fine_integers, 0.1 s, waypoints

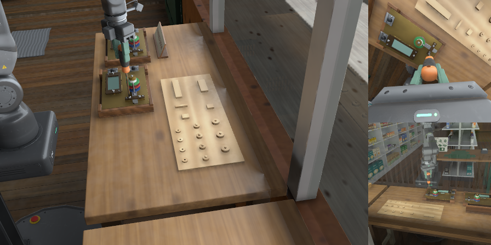R 437 106 202, 1 0 -100, 61 -79 0, 31. Base. Camera 479 -1080 815, 10 79 -61, 99 -16 -4
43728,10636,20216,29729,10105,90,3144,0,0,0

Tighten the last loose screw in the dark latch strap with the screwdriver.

43562,10701,19790,31382,-1186,54,4,-2,-19,0
